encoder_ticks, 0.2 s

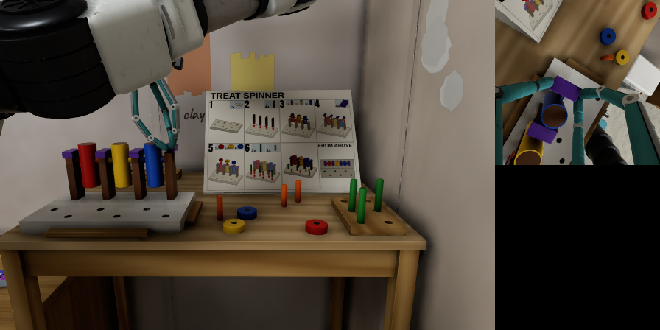R joints 126 44 -108 114 -71 102 58, 406 -197 157, -9 -27 -96, -99 -9 12, 28, tips 0 -45 200, 7 5 199, -5 5 201. Torso joints 280. Camera -298 -439 287, 97 9 -24, 9 -100 -1
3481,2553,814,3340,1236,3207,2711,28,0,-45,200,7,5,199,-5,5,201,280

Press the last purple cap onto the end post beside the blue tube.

3479,2548,816,3346,1239,3203,2721,13,0,-23,196,2,-12,194,-2,-9,197,280
